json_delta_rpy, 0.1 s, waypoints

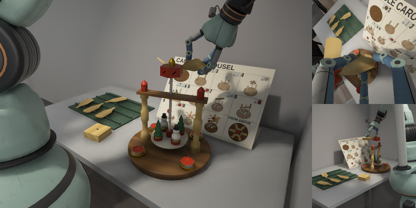R 421 -183 275, 19 52 -83, 28 -84 -47, 48, tips 0 -32 146, 27 16 146, -28 17 146. Base. Camera -150 -400 399, 77 50 -40, 55 -84 1

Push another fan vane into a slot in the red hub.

{"arm": {"position": {"x": -0.9, "y": 0.7, "z": -0.2}, "rotation": {"roll": -0.1, "pitch": 0.1, "yaw": -0.5}, "grip": 0.24, "thumb": {"thumb_x": 0.0, "thumb_y": 2.6, "thumb_z": -0.8}, "index": {"index_x": -2.9, "index_y": -1.4, "index_z": -1.2}, "middle": {"middle_x": 2.9, "middle_y": -2.8, "middle_z": -0.9}}, "base": {"forward": -0.6, "left": 0.0, "turn_left": 0.0}}
